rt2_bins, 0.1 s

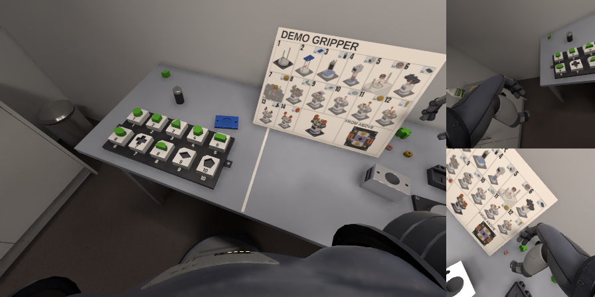R 326 -584 164, 0 1 -100, 98 -21 0, 46, tips 15 16 124, 24 77 125, 6 77 125, -10 41 66, -21 39 60. L 339 460 307, 0 0 -100, -100 0 0, 37, tips 15 -21 124, 24 -73 126, 6 -73 126, -10 -41 66, -21 -39 60. Base. Camera 119 -11 505, 54 -8 -84, -15 -99 0

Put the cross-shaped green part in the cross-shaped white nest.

0 138 109 110 128 128 131 133 128 128 128 128 128 128 128 128 128 128 128 128 128 128 128 128 128 128 128 128 128 156 128 128 128 128 128 128 128 128 128 128 128 128 128 128 128 128 128 128
